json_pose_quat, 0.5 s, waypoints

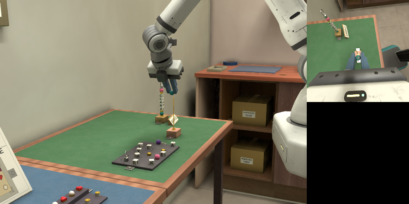R 505 -170 180, -16 -54 -82, -96 29 0, 15. Base. Camera 357 1130 430, 16 -96 -22, -99 -16 -2
{"arm": {"position": [0.505, -0.170, 0.180], "rotation": [0.238, 0.570, -0.766, 0.178], "gripper": 0.015}, "base": [0.000, 0.000, 0.000]}

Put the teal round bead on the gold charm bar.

{"arm": {"position": [0.502, -0.191, 0.177], "rotation": [0.236, 0.581, -0.758, 0.182], "gripper": 0.013}}
